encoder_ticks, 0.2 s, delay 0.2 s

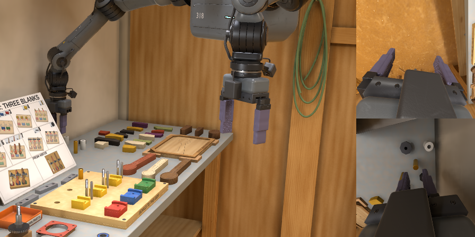R joints 52 78 -104 62 -39 15 48, 281 -695 960, 0 1 -100, 57 -82 0, 32. L joints -35 111 16 133 -64 -1 142, 317 378 1194, 0 0 -100, 0 -100 0, 94. Torso joints 756. Base. Camera 1069 1159 1456, -58 -78 -22, -81 59 4
2638,2931,861,2756,1603,2214,2591,32,1653,3310,2230,3560,1326,2039,3663,94,756,0,0,2048

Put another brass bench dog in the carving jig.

2633,2926,861,2753,1608,2210,2594,32,1653,3310,2230,3560,1326,2039,3662,94,756,0,0,2048
